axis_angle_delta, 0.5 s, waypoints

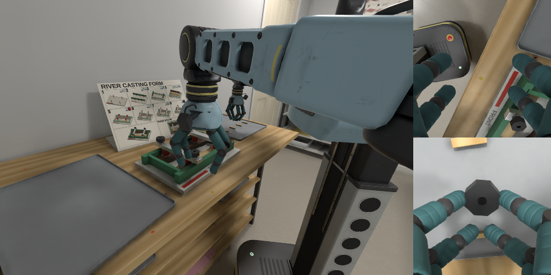R 282 -447 70, 0 0 -100, -73 69 0, 27, tips 19 -21 131, 19 22 131, -19 9 127, -19 -11 128. L 393 237 172, 0 0 -100, 98 -22 0, 56, tips 19 36 131, 19 -36 131, -19 -36 131, -19 36 131. Base. Camera 351 587 376, 8 -92 -39, -99 -10 4

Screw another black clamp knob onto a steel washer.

right position: 2.6 5.3 2.3; rotation: 0.00 0.01 1.00 15.5; gripper: 1.1; thumb: 0.0 0.8 -0.3; index: 0.0 -1.4 -0.5; middle: 0.0 -0.1 0.0; ring: 0.0 0.1 0.0
left position: 0.0 0.1 0.0; rotation: -0.88 0.47 0.05 0.3; gripper: 5.6; index: 0.0 0.0 0.0; middle: 0.0 0.0 0.0; ring: 0.0 0.0 0.0
base: 0.0 0.0 0.0
